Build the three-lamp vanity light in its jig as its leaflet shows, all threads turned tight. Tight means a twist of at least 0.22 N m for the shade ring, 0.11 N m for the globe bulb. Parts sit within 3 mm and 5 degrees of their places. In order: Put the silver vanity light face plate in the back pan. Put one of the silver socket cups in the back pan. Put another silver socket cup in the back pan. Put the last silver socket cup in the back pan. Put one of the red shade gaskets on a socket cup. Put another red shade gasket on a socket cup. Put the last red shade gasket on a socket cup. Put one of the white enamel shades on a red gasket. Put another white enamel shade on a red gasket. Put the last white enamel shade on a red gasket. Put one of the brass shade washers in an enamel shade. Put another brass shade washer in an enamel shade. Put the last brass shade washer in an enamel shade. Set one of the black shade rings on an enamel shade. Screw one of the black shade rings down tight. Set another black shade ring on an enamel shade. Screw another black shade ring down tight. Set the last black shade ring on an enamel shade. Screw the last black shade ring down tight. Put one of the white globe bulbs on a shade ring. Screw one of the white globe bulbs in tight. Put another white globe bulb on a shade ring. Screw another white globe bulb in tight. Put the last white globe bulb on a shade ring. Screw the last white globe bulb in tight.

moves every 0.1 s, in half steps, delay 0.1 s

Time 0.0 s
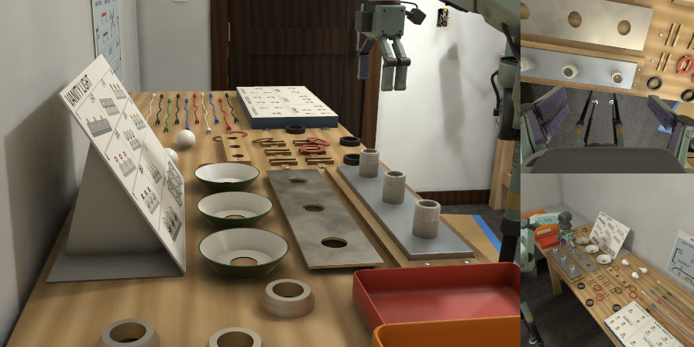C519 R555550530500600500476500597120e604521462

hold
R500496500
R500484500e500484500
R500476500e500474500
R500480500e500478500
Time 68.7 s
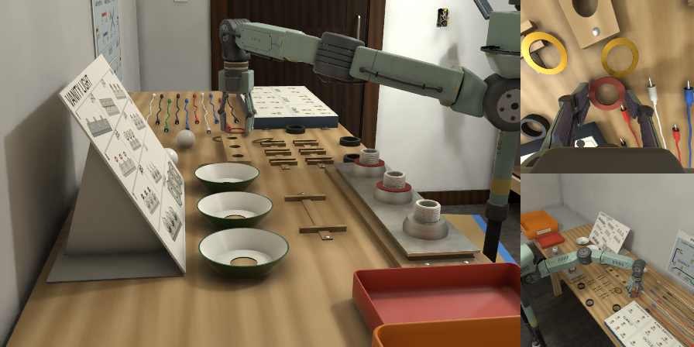C519 R486597642500600500404500527060e543542573

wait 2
R501470496
R507442484
R524442448
R540462411
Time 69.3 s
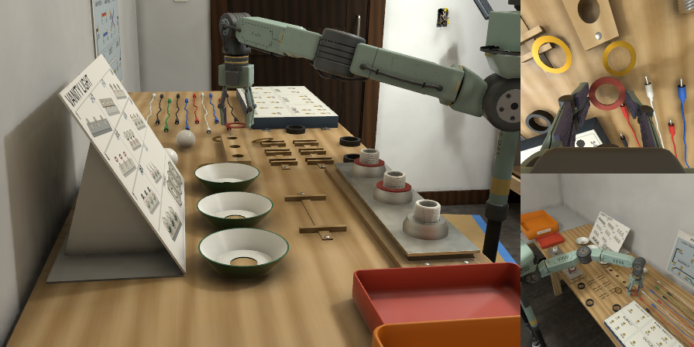C519 R486591641500600500404500527060e543539571

R548476388
R552478381
R555482381
R555484381
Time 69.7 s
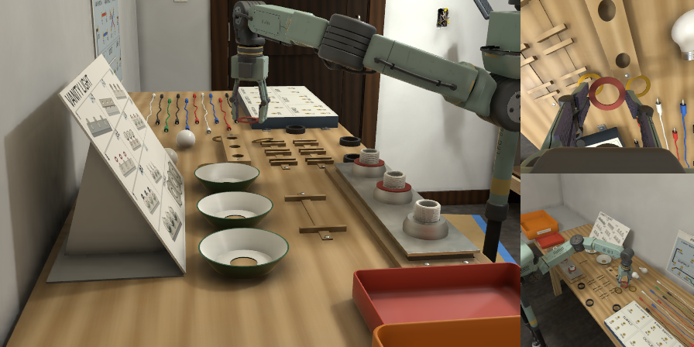C519 R496584620499600500404499527060e543531543

R554486380e535494376
R555486378e541508379
R554488380
R554488380
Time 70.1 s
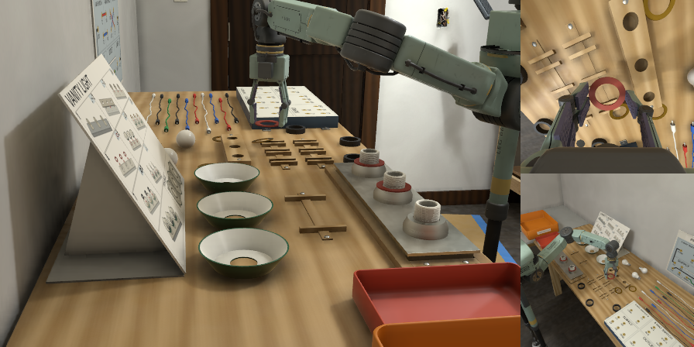C519 R507581595499600500404499527060e551529515

R554488380
R555490381
R554492380
R555490378
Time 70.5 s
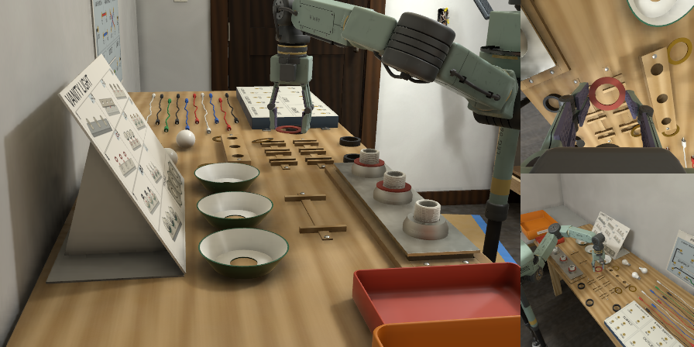C519 R518578570499600500404499527060e566529493

R555490378
R554490383e604504431
R552490381e609508438
R554490380e610518445
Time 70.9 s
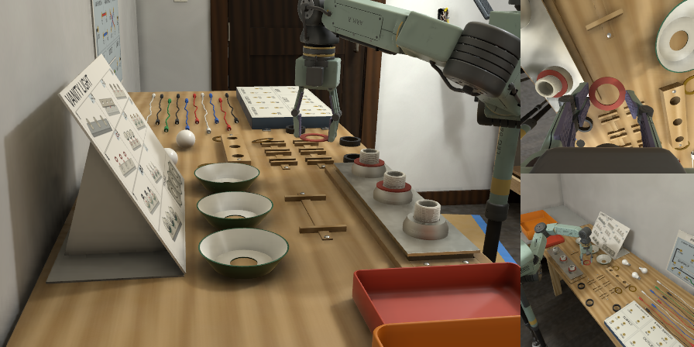C519 R530576544499600500404499527060e587531475

R552492381e609522455
R554492380e617512465
R555492378e624492480
R554494380e623488490
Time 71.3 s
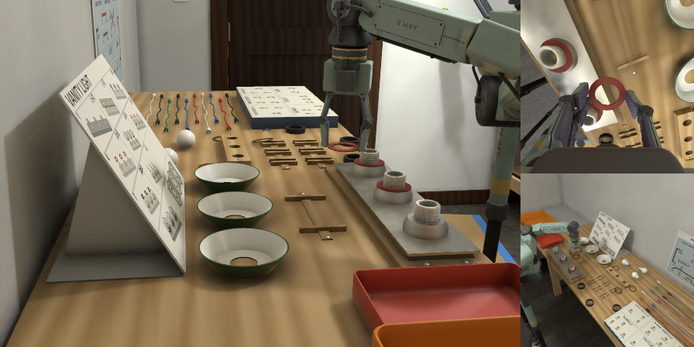C519 R541574519500600500404499527060e611534465

R554496383e610498497
R554496380e606490507
R550498387e591498509
R548498391e578496514
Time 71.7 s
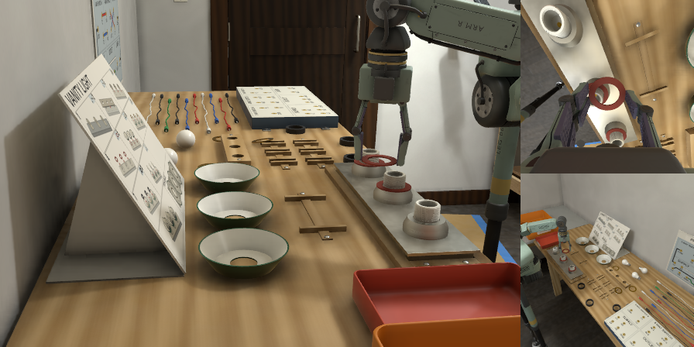C519 R553573494500600500404500527060e636533464

R544500404e564488517
R538500417e550492514
R528508436e533506506
R519516449
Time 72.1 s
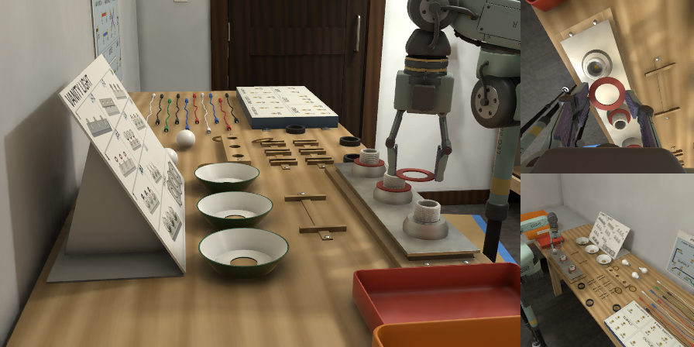C519 R562573473500600500404500527060e650532467

R509520467
R504520484
R501514493
R500508497
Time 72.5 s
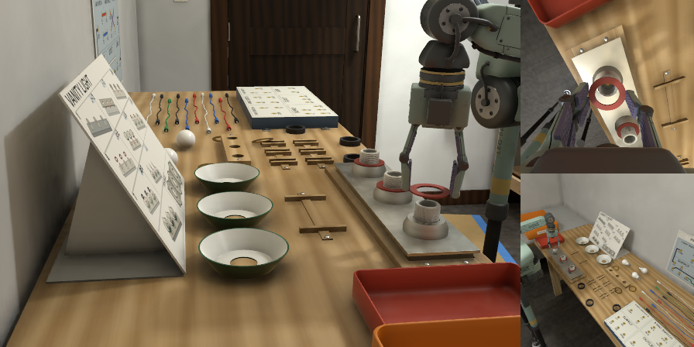C519 R565577465500600500404500527060e653535467

hold
hold
hold
R497510500
R496518499
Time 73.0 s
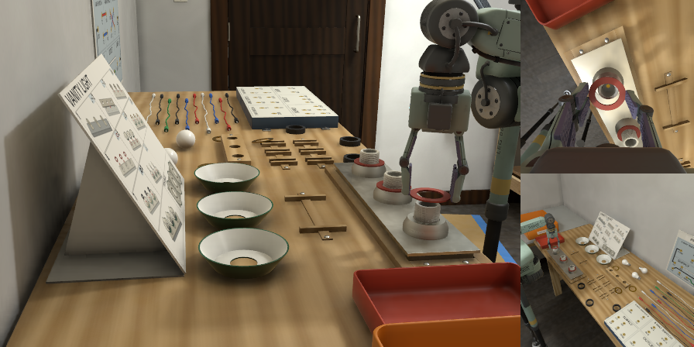C519 R565578465500600500404500527060e653535467

R497522497
R499522499
R500524500
R500528500
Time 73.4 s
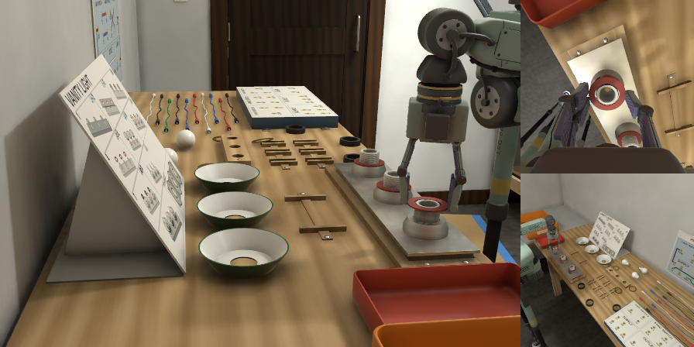C519 R564582464500600500404500527060e653538466

R500524500
R500514500
R500506500
hold
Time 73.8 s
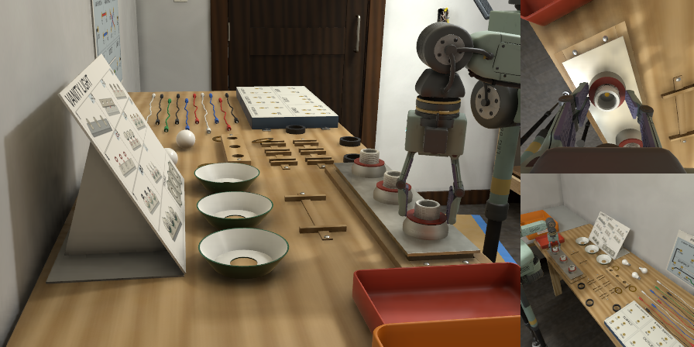C519 R564587464500600500404500527060e653540466

hold
hold
R500500500500502500510
R500500500500502500507
hold
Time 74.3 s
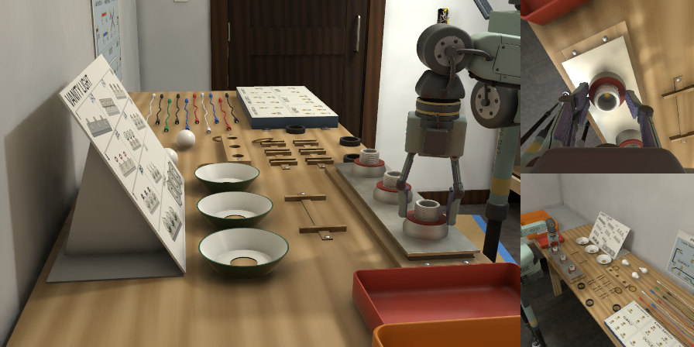C519 R564587464500600500404500527060e653540466

hold
hold
hold
R493470499500498500460
R479440496500494503460
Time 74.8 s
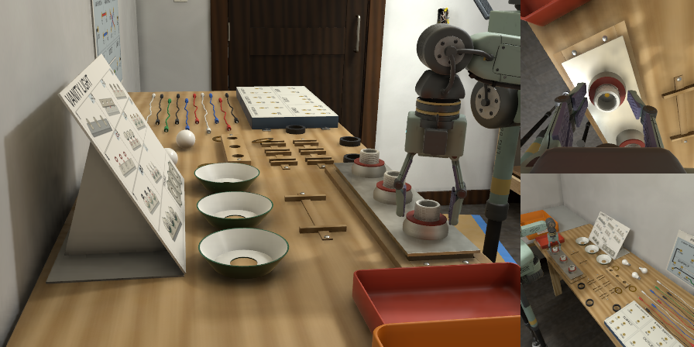C519 R564587464500600500404500528067e653540466

R443428493495478517460
R408436490490460534461
R386466486491452544500
R377496485494450547500
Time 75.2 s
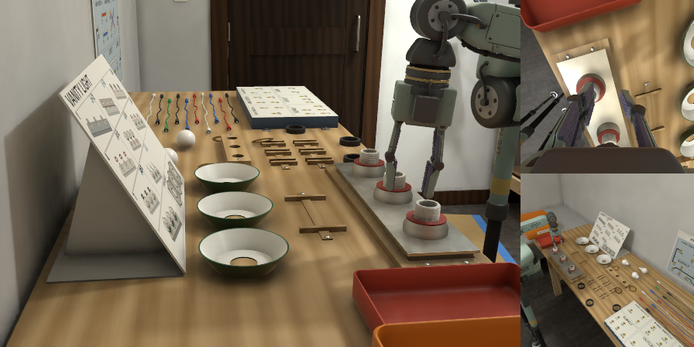C519 R553574463488599496401489513040e648534466

R384528486498454545500
R394542487500460544500
R406546488500464538500
R423542491499470533500
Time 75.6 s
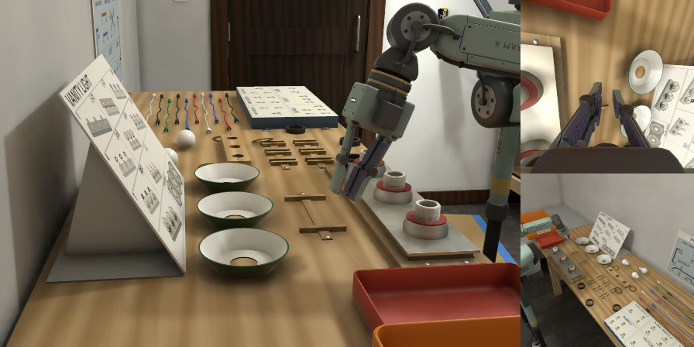C519 R528577460461591485411459481018e641539463

R442538492499480524500
R456536491499488516500
R472528492500494508500
R483520495
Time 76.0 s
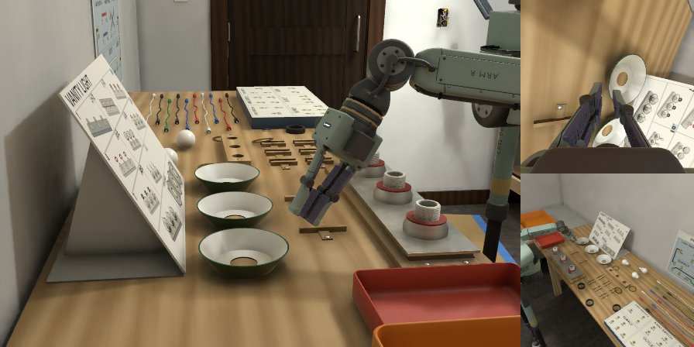C519 R515585458449583477424444467018e635545461

R491512497
R496508499499500501500
hold
hold
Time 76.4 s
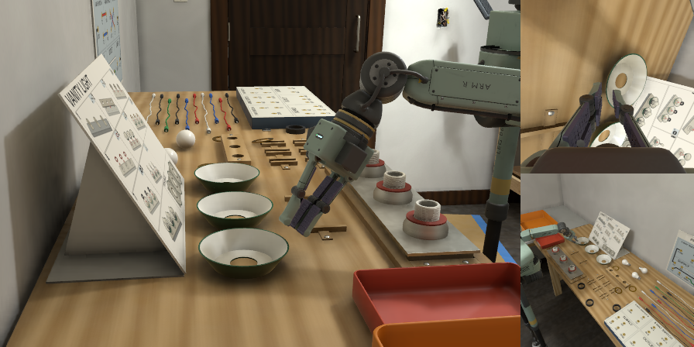C519 R512588457448582477425443466018e634547461

hold
R490516499
R482532496
R477536495
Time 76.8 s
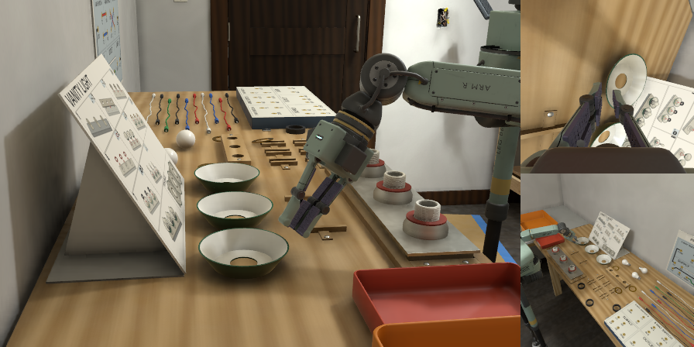C519 R512589457448582477425443467018e633547461

R481530493
R487520493
R491512497
R496506499
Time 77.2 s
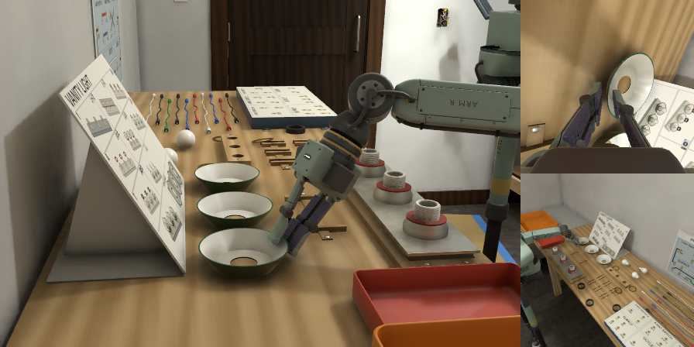C519 R508596456448582477425443466018e630550460

hold
hold
R500500500500500500482
R500500500
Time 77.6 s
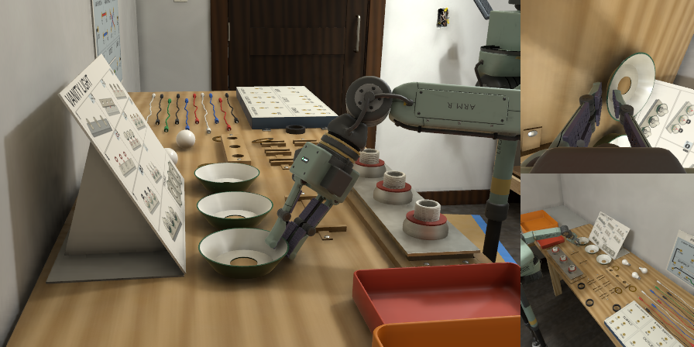C519 R507596455448582477425443467018e629551460

hold
hold
hold
hold
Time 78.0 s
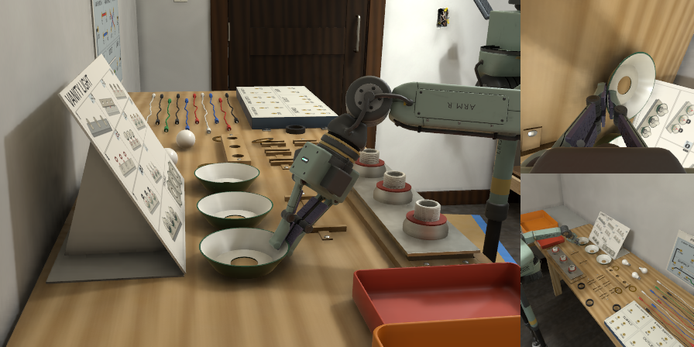C519 R507596455448582477425443467003e629551460

hold
hold
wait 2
R510474504500494500500
R524448512500486500500
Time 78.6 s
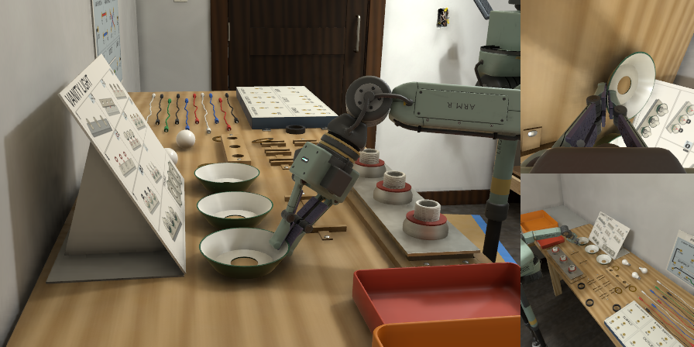C519 R507596455448582477425443467002e629551460

R553436528500466500500
R580442540500446500500
R596448547500436500500
R600450551500434500500
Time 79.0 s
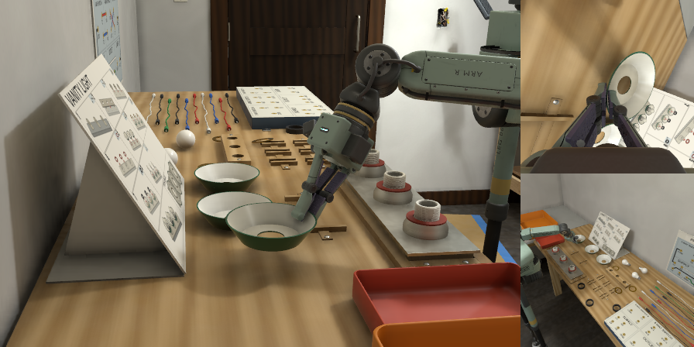C519 R518585461455582465435443450002e634540462

R602452553501434499500e503458514
R600452551501434499500e496470510
R597460549501436499500e493464513
R590468544499442499500e493458516
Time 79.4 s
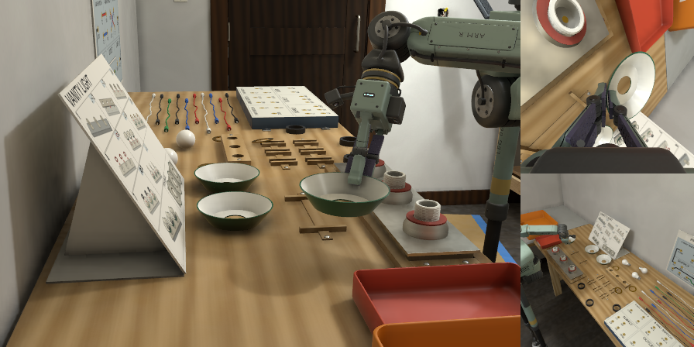C519 R539574472476582448466443425002e636530465

R582480542499446499500e489476509
R572494535500452497500e490486504
R556510523501464499500
R537518510500478500500
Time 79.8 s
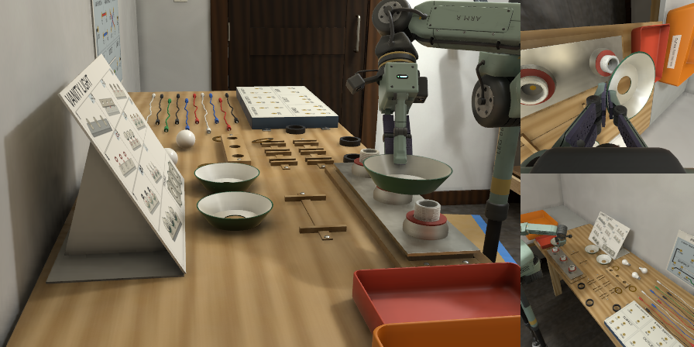C519 R557570480498582443497443418002e635524468

R523520502500488500500
R511516497
R504510496
R503504497
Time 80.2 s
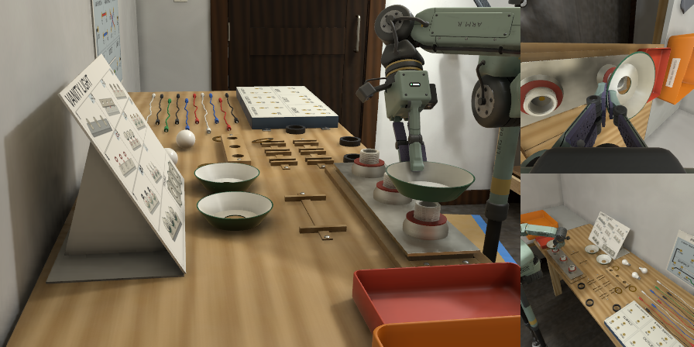C519 R563574481504582443506443418002e637524468

hold
R500500500
hold
hold
R500508497
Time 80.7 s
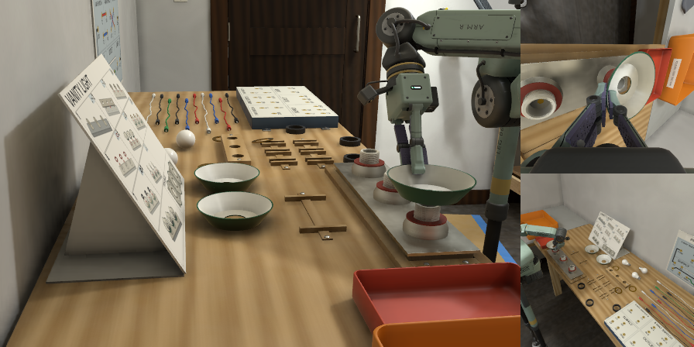C519 R563575481504582443506443418002e637525467

R500518497
R500522497
R500520500
R500522500
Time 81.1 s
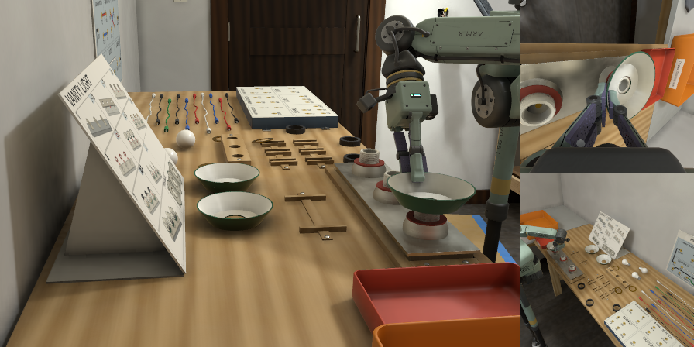C519 R563578480504582443506443418002e637526467

R500526500
R500520500
R500512500
R500506500
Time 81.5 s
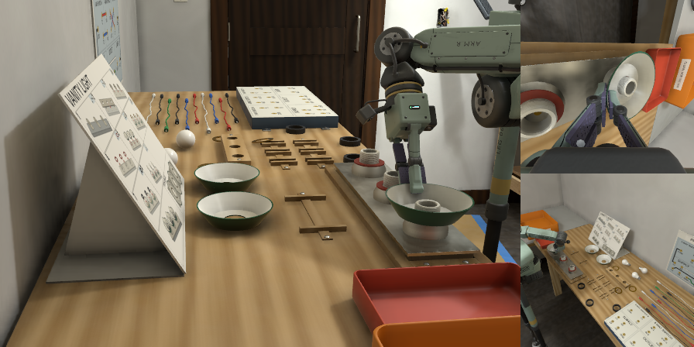C519 R563583480504582443506443418002e637528466

hold
hold
R500500500500500500511
hold
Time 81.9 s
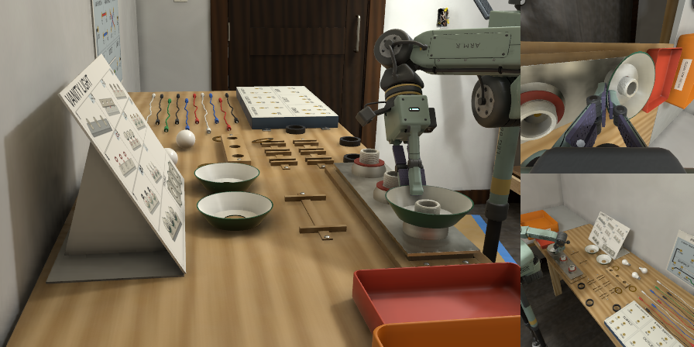C519 R563584480504582443506443418002e636528466

hold
hold
hold
hold
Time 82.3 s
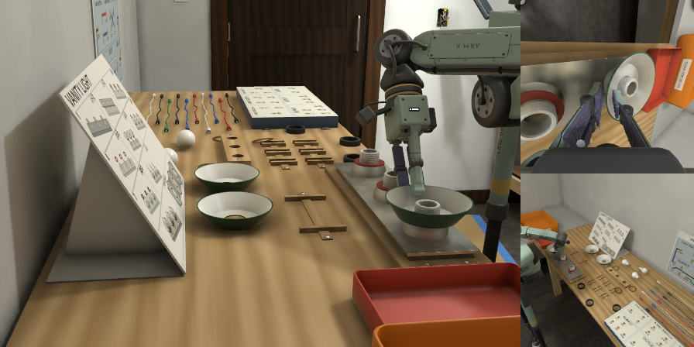C519 R563584480504582443506443418017e636528466

R499476516
R494452527503500500500
R472442518513496507500
R448452497527490515500e494492503
